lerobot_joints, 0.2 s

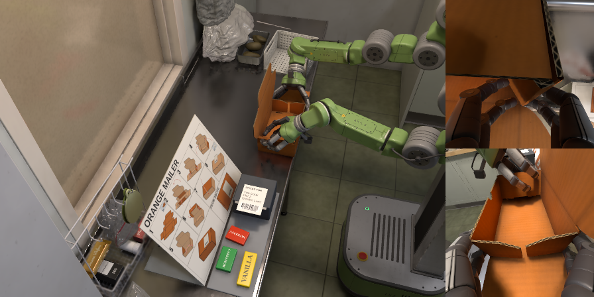R joints 12 10 55 14 95 -119 30, 547 -93 834, -4 84 -54, 99 -2 -12, 126, tips 18 -71 145, 18 79 141, -18 81 143, -18 -65 148. L joints -16 -38 82 51 4 -61 -53, 590 95 857, 70 -3 -71, 1 100 -3, 30, tips 18 22 145, 18 -25 145, -18 -12 142, -18 20 145. Torso joints 687. Base. Camera 389 1117 1998, 23 -62 -75, -96 -29 -5
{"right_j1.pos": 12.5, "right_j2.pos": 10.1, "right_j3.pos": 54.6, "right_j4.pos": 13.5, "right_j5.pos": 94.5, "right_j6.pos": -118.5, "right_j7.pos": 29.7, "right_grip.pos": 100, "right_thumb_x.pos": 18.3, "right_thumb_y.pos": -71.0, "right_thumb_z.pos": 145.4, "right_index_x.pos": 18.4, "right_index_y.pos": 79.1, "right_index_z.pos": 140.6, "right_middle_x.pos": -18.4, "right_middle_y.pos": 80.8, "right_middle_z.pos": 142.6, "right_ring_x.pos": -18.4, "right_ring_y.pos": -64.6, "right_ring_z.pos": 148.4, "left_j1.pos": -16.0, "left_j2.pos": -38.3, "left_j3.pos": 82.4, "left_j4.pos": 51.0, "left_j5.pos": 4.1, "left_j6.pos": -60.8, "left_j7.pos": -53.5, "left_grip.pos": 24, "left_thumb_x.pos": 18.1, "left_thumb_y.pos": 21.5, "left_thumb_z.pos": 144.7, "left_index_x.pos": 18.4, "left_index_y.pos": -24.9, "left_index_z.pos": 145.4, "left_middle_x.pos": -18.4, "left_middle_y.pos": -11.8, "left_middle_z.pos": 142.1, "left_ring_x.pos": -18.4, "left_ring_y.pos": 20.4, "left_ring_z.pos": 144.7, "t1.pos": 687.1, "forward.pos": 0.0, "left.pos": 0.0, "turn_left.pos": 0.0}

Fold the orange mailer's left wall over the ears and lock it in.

{"right_j1.pos": 12.0, "right_j2.pos": 10.6, "right_j3.pos": 54.4, "right_j4.pos": 13.4, "right_j5.pos": 94.0, "right_j6.pos": -118.6, "right_j7.pos": 30.0, "right_grip.pos": 97, "right_thumb_x.pos": 18.3, "right_thumb_y.pos": -68.0, "right_thumb_z.pos": 146.9, "right_index_x.pos": 18.4, "right_index_y.pos": 76.1, "right_index_z.pos": 142.6, "right_middle_x.pos": -18.4, "right_middle_y.pos": 40.3, "right_middle_z.pos": 151.6, "right_ring_x.pos": -18.4, "right_ring_y.pos": -32.1, "right_ring_z.pos": 151.4, "left_j1.pos": -15.1, "left_j2.pos": -38.8, "left_j3.pos": 81.8, "left_j4.pos": 51.3, "left_j5.pos": 5.7, "left_j6.pos": -59.0, "left_j7.pos": -54.6, "left_grip.pos": 7, "left_thumb_x.pos": 18.1, "left_thumb_y.pos": 12.6, "left_thumb_z.pos": 141.8, "left_index_x.pos": 18.4, "left_index_y.pos": -12.0, "left_index_z.pos": 141.5, "left_middle_x.pos": -18.4, "left_middle_y.pos": -7.7, "left_middle_z.pos": 141.0, "left_ring_x.pos": -18.4, "left_ring_y.pos": 5.4, "left_ring_z.pos": 139.8, "t1.pos": 686.9, "forward.pos": 0.0, "left.pos": 0.0, "turn_left.pos": 0.0}
